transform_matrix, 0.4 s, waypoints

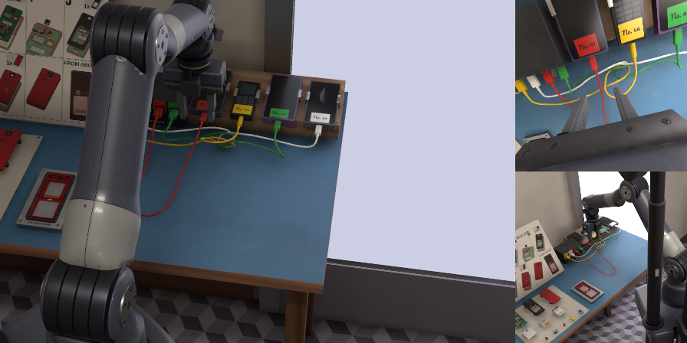R 531 295 102, 1 0 -100, 58 -81 0, 44. Base. Camera -308 -680 1193, 52 50 -70, 70 -71 1
matrix: 0.812 0.583 0.009 0.531 0.583 -0.812 0.003 0.295 0.009 0.003 -1.000 0.102; gripper: 0.044
base: 0.000 0.000 0.000

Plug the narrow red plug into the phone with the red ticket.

matrix: 0.813 0.583 0.004 0.442 0.583 -0.813 0.008 0.231 0.008 -0.004 -1.000 0.130; gripper: 0.070
